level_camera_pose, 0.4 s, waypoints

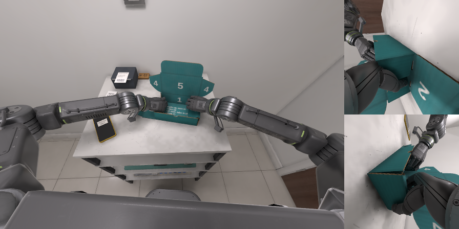R 112 465 381, 10 76 64, -98 -5 21, 39, tips 13 13 104, 17 68 105, 3 62 105, -10 64 102, -23 65 91. L -55 486 413, 13 64 76, -97 -9 23, 0, tips 14 -36 104, 17 -46 105, 1 -43 105, -9 -41 102, -23 -41 91. Base. Camera 1356, 0 81 59, 100 0 0
R528616345510576564402495521039t500500500i500500500m500500500r500500500l500500500 L486622353513564576403491523000t500500500i500500500m500500500r500500500l500500500 B500500500

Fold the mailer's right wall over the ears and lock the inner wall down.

R528616345510576564402495521012t502523495i500491499m500494499r500496500l500497500 L486623354513563577403492523000t495473484i499520490m503510494r500503498
